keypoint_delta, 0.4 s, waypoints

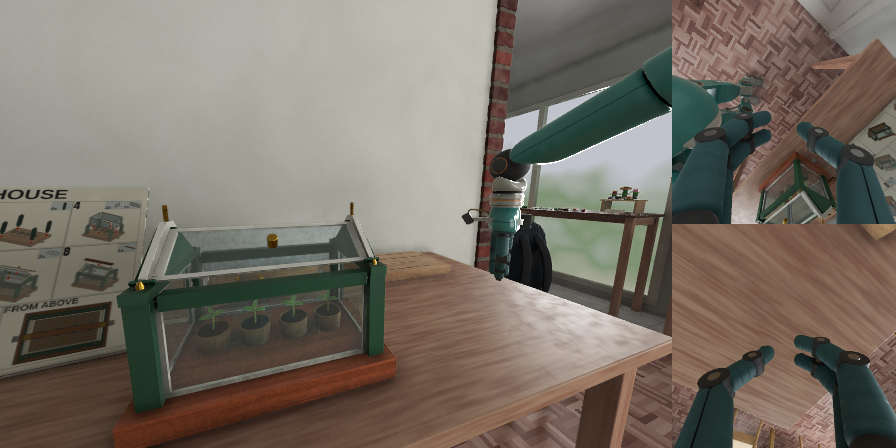R 376 178 496, 0 100 0, 58 0 82, 21, tips 0 -19 146, 12 19 146, -12 19 147. L -328 -68 -88, 0 100 0, -79 1 61, 28, tips 0 23 146, 12 -22 146, -12 -22 147. Base. Head -38 8. Camera 246, 0 14 99, 100 0 0

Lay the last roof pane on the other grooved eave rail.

R500500500497500496502500503t500500500i500500500m500500500 L500500499503501498495501503t500500500i500500500m500500500 B505498520
